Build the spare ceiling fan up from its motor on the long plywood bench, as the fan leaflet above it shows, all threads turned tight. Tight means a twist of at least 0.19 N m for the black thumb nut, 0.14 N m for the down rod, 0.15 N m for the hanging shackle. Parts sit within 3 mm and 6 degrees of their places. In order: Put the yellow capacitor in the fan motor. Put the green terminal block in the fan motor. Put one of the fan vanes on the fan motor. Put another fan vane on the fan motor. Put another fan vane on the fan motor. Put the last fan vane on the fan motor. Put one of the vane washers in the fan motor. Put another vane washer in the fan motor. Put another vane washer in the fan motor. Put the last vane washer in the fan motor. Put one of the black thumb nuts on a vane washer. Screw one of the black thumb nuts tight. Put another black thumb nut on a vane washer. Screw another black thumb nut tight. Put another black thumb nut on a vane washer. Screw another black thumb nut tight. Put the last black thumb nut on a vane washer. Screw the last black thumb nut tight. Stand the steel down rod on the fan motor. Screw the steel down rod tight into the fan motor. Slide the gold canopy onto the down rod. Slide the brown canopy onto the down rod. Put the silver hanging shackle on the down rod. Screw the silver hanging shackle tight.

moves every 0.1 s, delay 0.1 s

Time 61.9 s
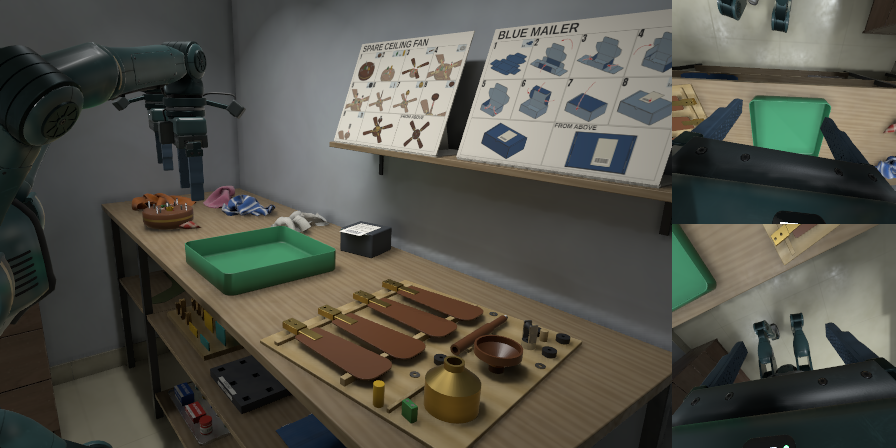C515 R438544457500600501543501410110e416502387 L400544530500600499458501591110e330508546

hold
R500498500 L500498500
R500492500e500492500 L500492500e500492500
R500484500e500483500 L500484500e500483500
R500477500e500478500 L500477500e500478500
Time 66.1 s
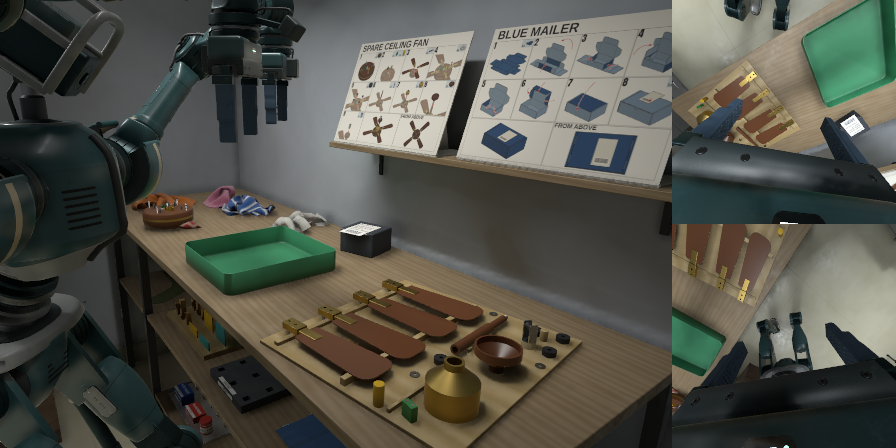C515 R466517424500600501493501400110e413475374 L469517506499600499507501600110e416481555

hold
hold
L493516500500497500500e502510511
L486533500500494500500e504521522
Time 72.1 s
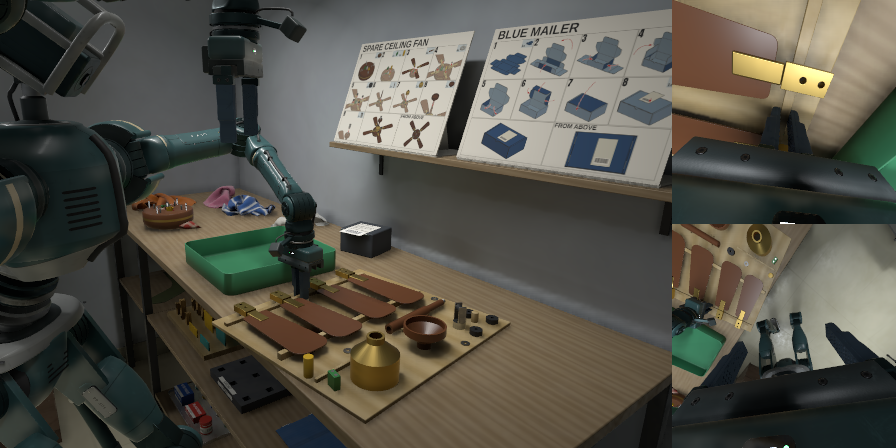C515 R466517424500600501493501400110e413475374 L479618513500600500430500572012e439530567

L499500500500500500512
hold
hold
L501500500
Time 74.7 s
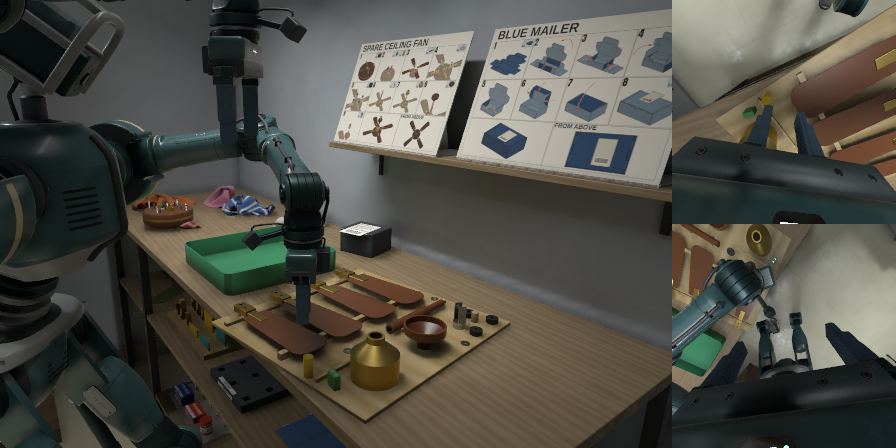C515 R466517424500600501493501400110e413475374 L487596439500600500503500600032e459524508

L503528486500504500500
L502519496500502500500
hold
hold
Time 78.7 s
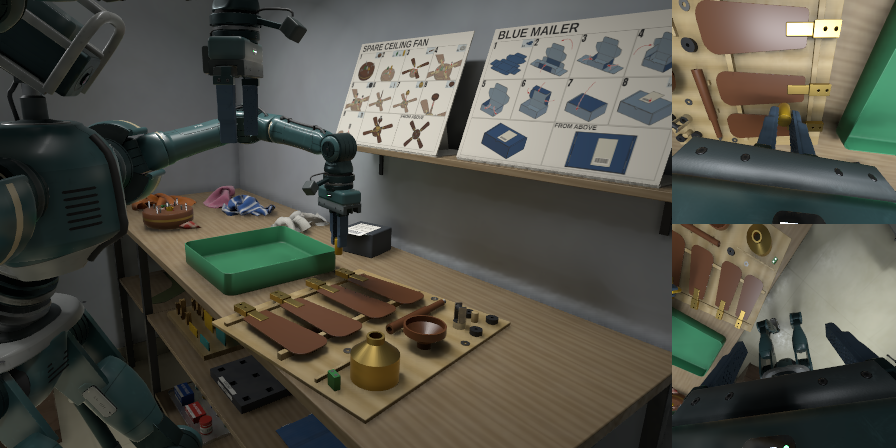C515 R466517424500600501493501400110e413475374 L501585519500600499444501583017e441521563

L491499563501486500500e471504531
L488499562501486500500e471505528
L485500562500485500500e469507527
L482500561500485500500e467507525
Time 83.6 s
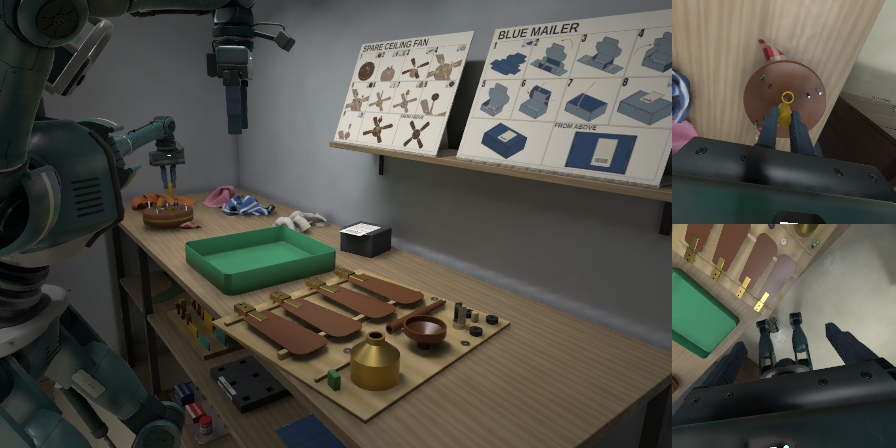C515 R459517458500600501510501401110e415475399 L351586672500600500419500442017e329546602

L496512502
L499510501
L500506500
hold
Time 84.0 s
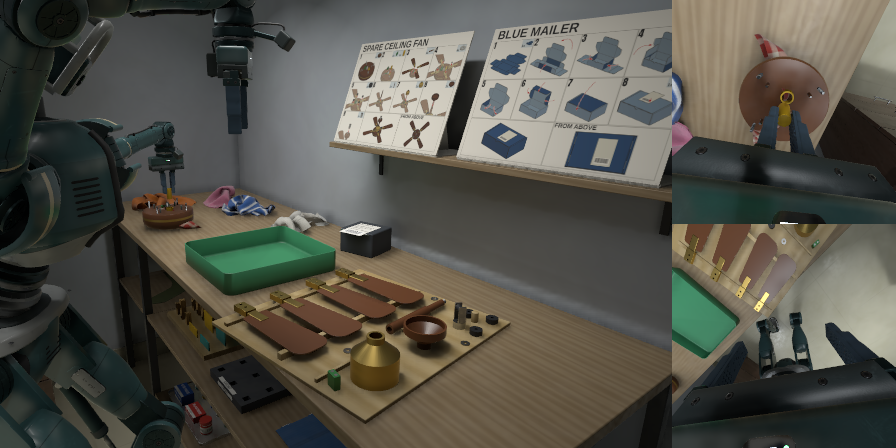C515 R459517458500600501510501401110e415475399 L349590672500600500419500442017e329547601

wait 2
L500503497
L501507494
L501513495
L500516498
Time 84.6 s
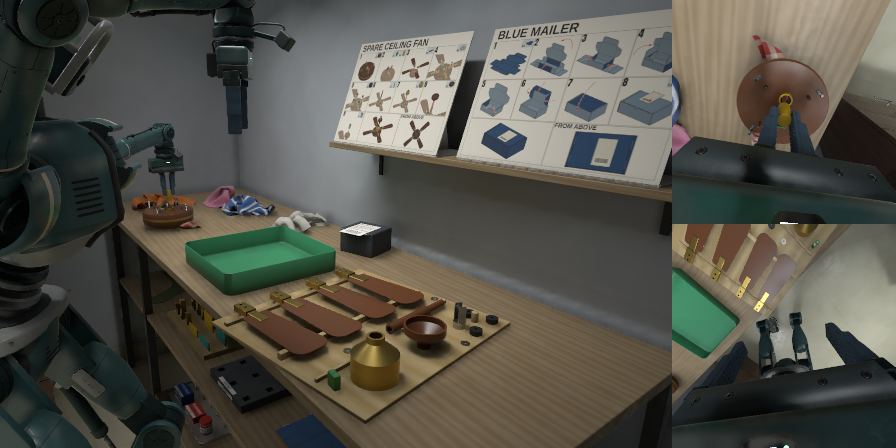C515 R459517458500600501510501401110e415475399 L350591671500600500419500442017e328548600

L500515499
L500511500
L500509500
L500508500
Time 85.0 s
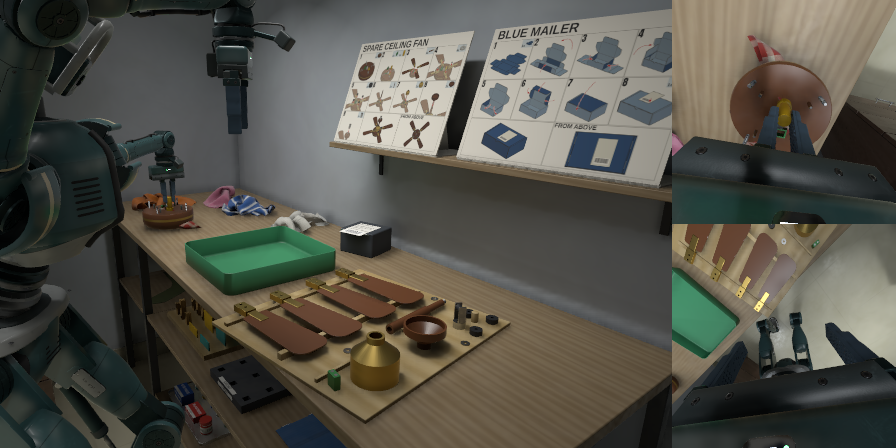C515 R459517458500600501510501401110e415475399 L350597670500600500419500442017e327550600

L500506500
hold
hold
L500500500500500500510
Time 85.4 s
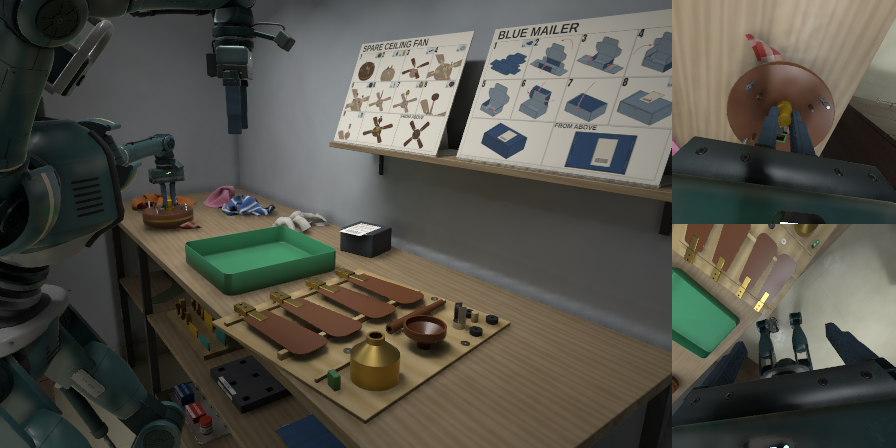C515 R459517458500600501510501401110e415475399 L350600670500600500419500442017e326551599

hold
hold
hold
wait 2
L500490500
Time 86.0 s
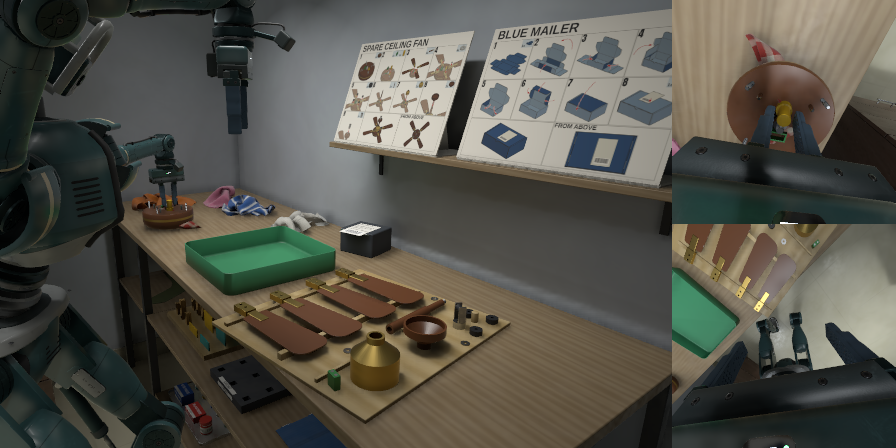C515 R459517458500600501510501401110e415475399 L350600670500600500419500442027e326551599

L500481500
L501479500
L500483500
L500491500
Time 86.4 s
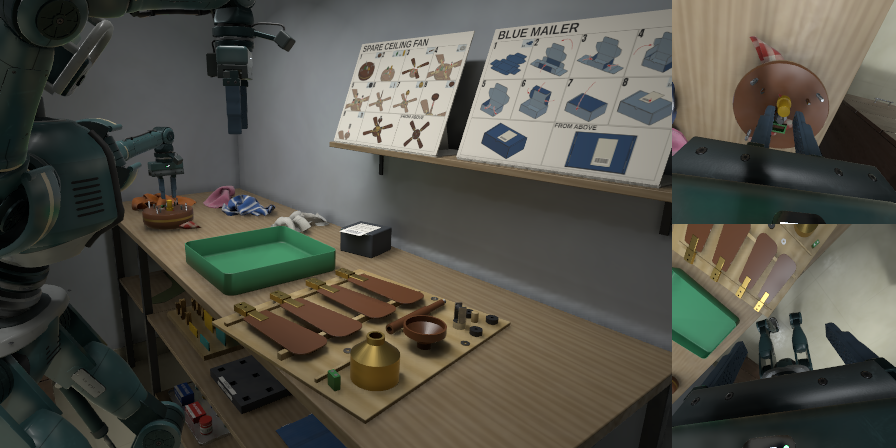C515 R459517458500600501510501401110e415475399 L350592670500600500419500442027e327548600

L500497500
L500500500
hold
B500500499
B501499490
B503496473
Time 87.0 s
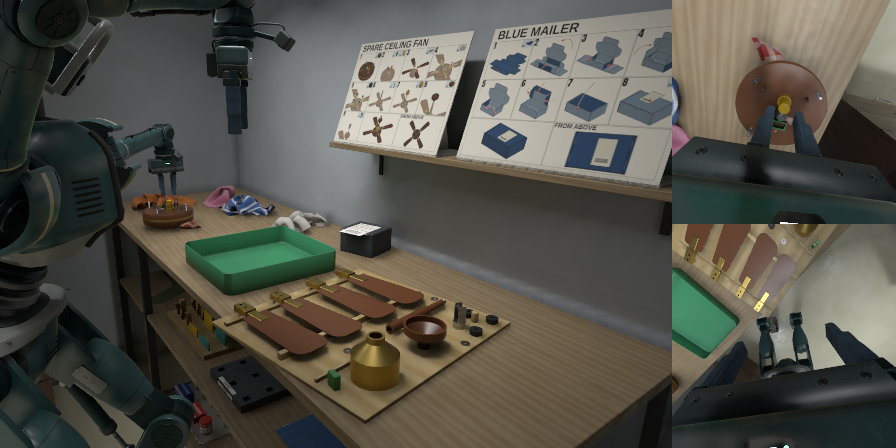C515 R459517458500600501510501401110e415475398 L350591670500600500419500442027e328548600

B504494455
B505493443
B505493439
B505493443
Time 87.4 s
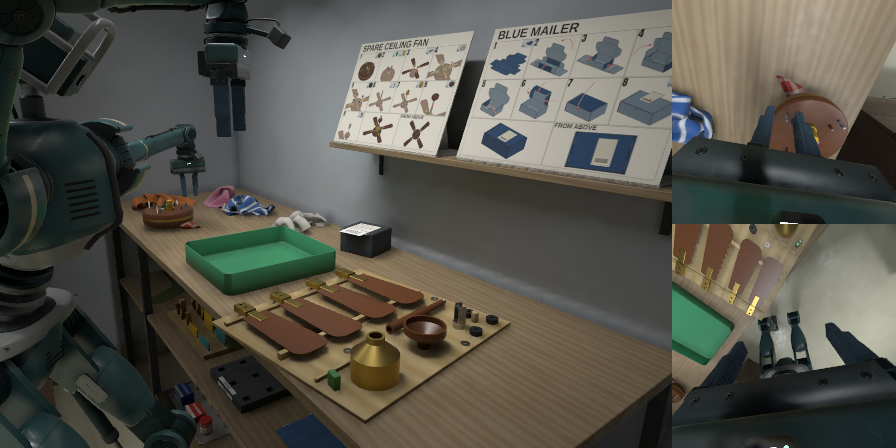C515 R458517441500600501496501400110e405475387 L379591667500600500411500454027e350548600

B503494455
B502496472
B501499487
B502499485
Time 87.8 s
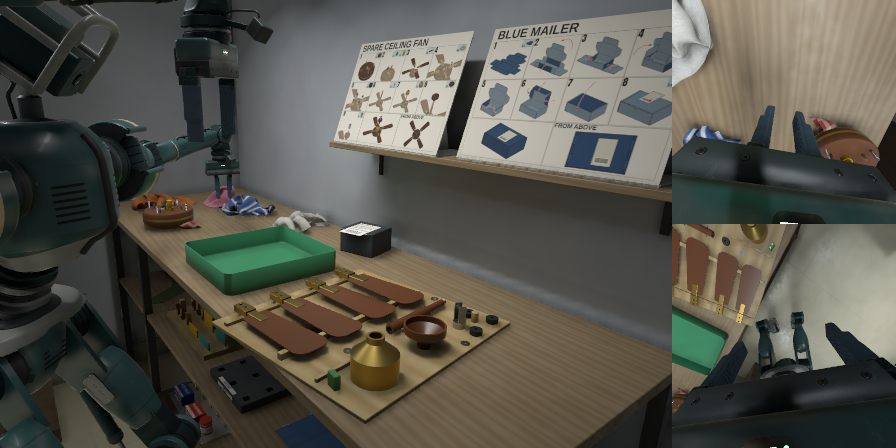C515 R455517427500600501485501401110e397475381 L403591661500600500407500464027e364548599

B504497469
B506495451
B506494440
B506494439
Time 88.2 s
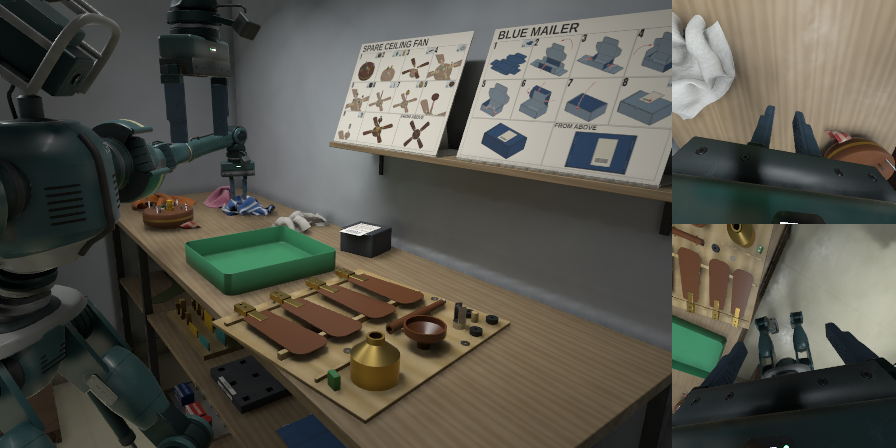C515 R452517416500600501475501403110e388475375 L424591653500600500403500474027e381548595

B506495445
B505496459
B503498478
hold
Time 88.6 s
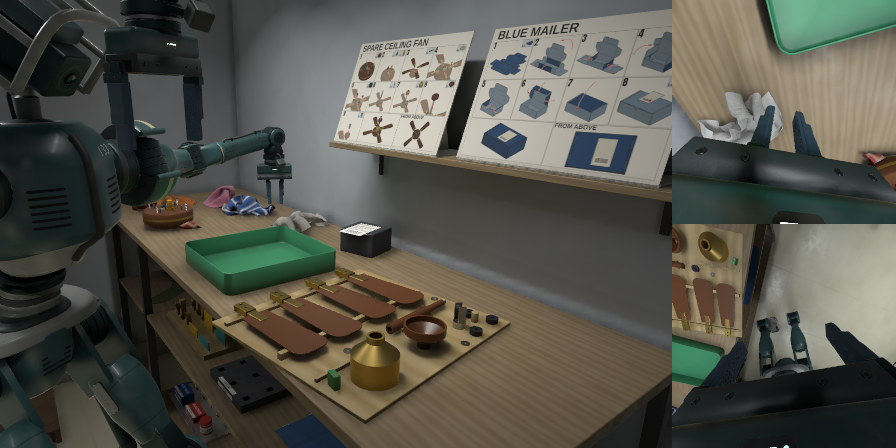C515 R446517401501600501462501408110e378475371 L451591640500600500401500488027e397548590

hold
hold
hold
hold
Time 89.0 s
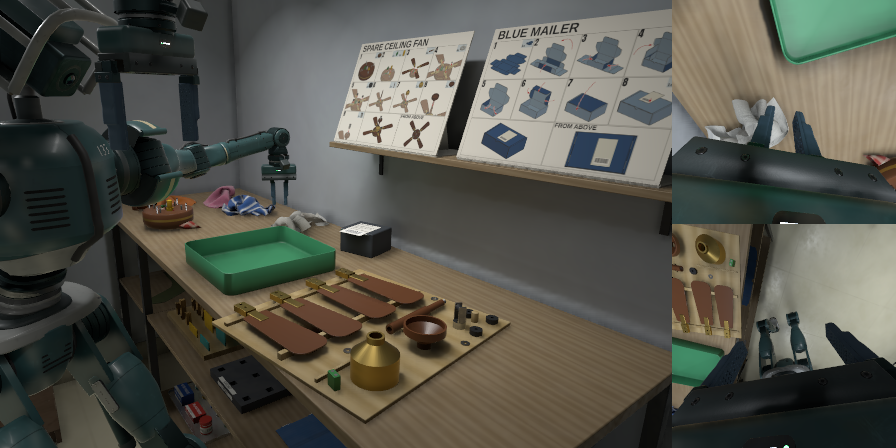C515 R445517401501600501461501408110e378475370 L453591640500600500401500489027e398548589

hold
L504500483500503500500
L508500464500506500500
L511499449501508500500e476502499
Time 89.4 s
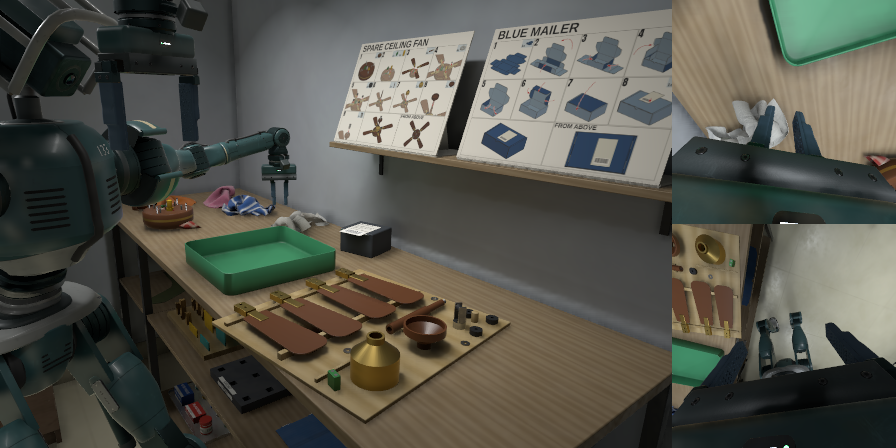C515 R445517401500600501461501408110e378475370 L454591635500600500400500492027e395550589

L513499441500509500511e478491500
L513500436499510500500e485493500
L514500435499510500500
L514500435500511500500
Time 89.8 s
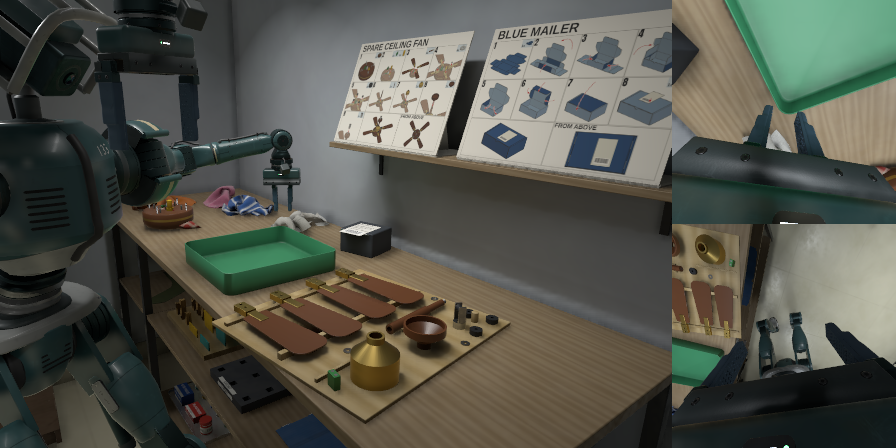C515 R445517400500600501461501408110e378475370 L459591610501600500400501505038e388548589

L514500435499511501500
L514500436499510501500
L514500435499510500500e518500501
L514501435500510500500e523500501
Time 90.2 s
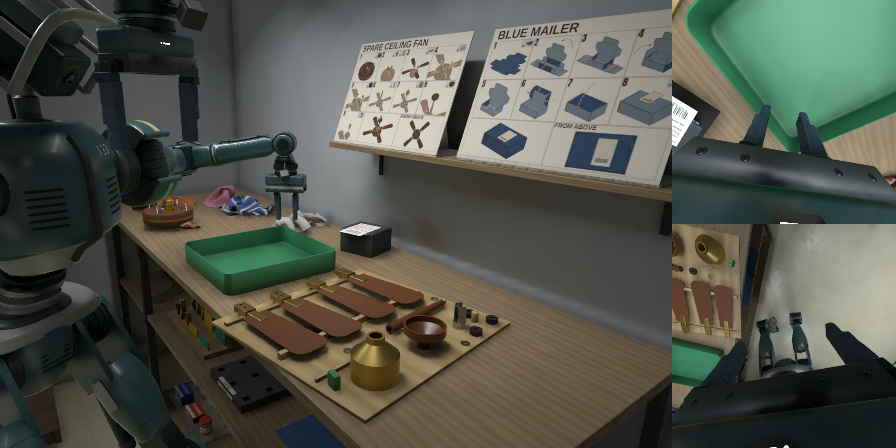C515 R445517401500600501461501408110e378475370 L464591586500600500402500518038e391547589

L515500435499511500500e531497500
L515500435499511500500
L515500435499510500500
L514500435500510500500
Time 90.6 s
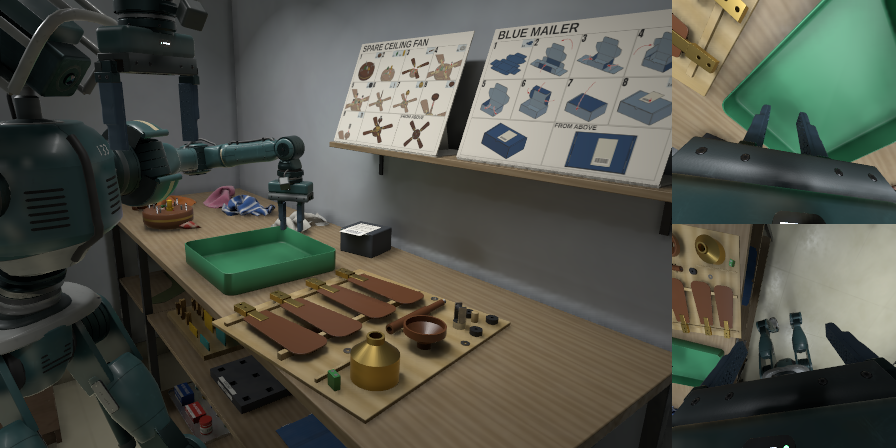C515 R445517401500600501461501408110e378475370 L471591556500600500406500535038e407544589

L514500435500510500500
L514500435499511500500
L514500436499511500500
L514500436499510499500
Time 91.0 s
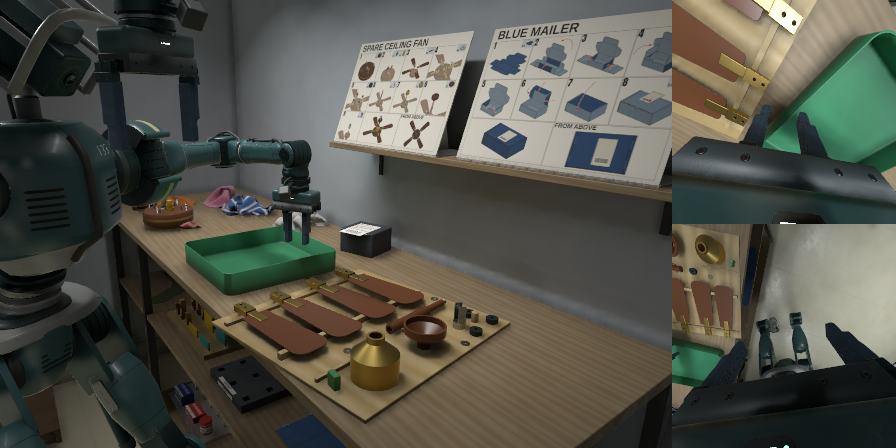C515 R445517401501600501461501408110e378475370 L477591528500600501413499549038e430538582

L514500435499510500500
L514499435499510500500e552485460
L514499435499510500500e548485456
L513499436499510499500e543485451
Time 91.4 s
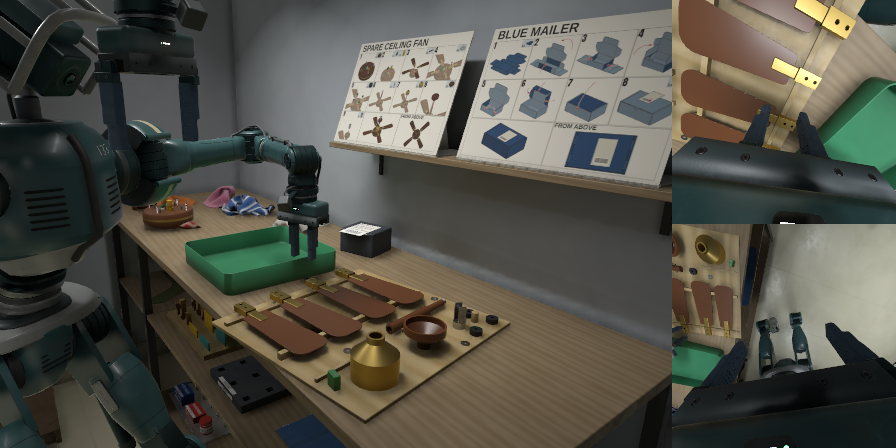C515 R445517401501600501461501408110e378475370 L483591501499600500421499561038e452532565

L513500436500511500500e539490448
L514500436500511500500e534492445
L514500436499510500500
L514500436499510500500
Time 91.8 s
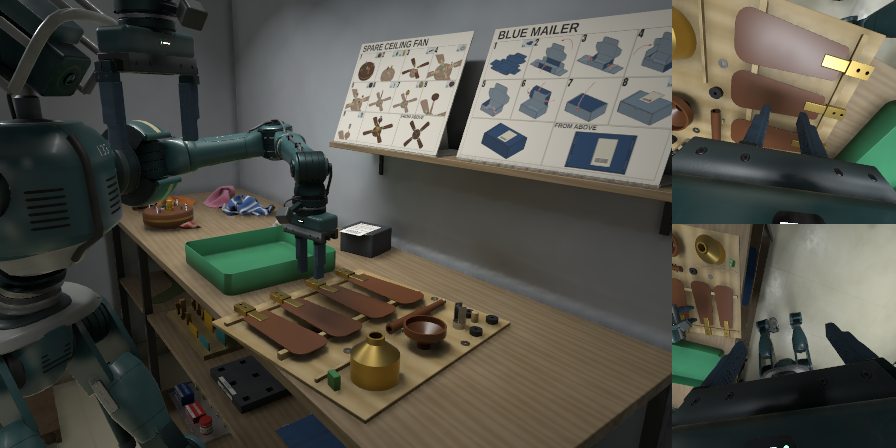C515 R445517401501600501461501408110e378475370 L488591474499600501431499573038e467529541

L513500436499510500500
L513501436499510499500
L513503439500510499500
L513507445500509499500
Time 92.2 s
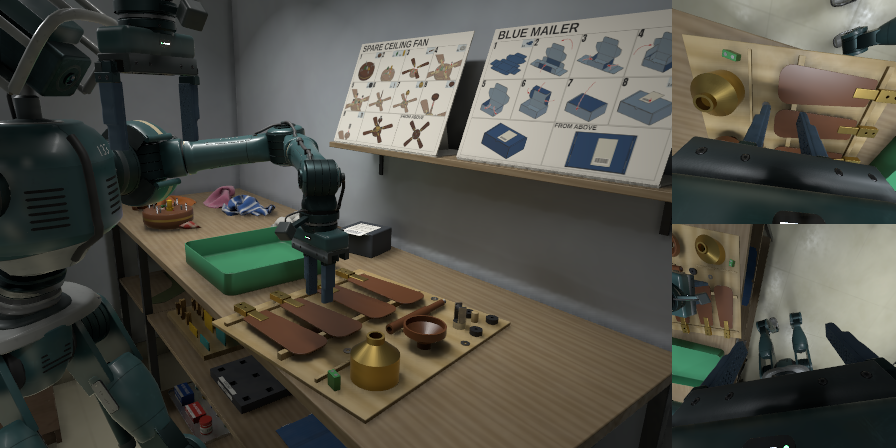C515 R445517401501600501461501408110e378475370 L494592447499600500442499582038e473530515

L511513454499508500500e499507449
L510521462499506500500
L508529469499505499500
L506533480500504499500
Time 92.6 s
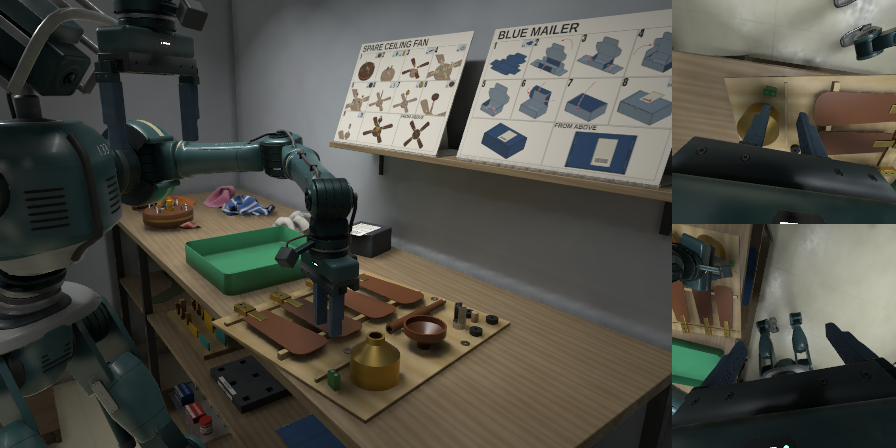C515 R445517401501600501461501408110e378475370 L498597430499600500451499587038e472533499

L504531490
L503519497
hold
hold
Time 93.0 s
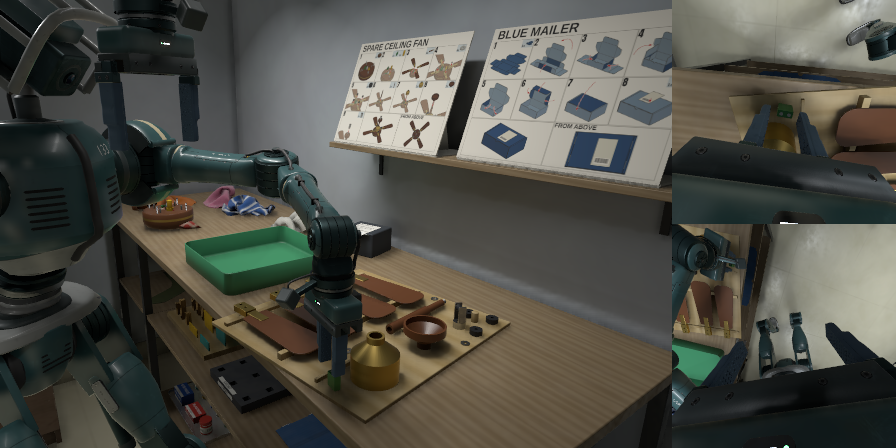C515 R445517401500600501461501408110e378475370 L499609424500600501454499589038e471540491

hold
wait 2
L501500501
hold
hold
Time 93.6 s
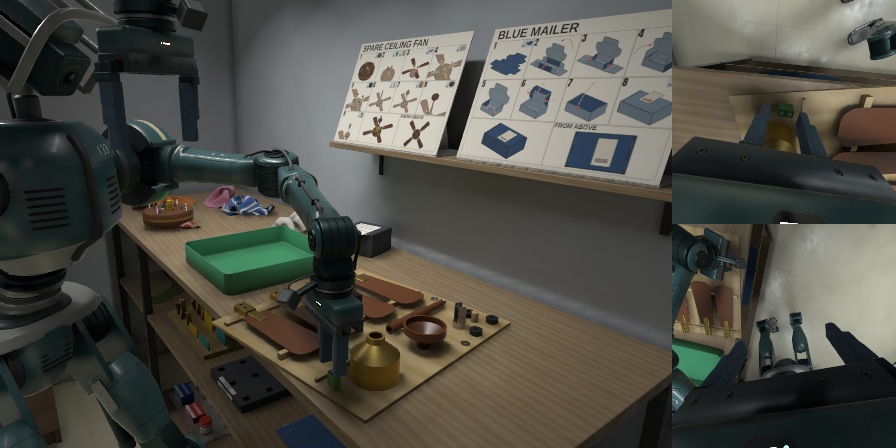C515 R445517401500600501461501408110e378475370 L500609424500600500454500589038e471540491

hold
L502509503500498500500
L503517506500497500500
L502518505
L501512502
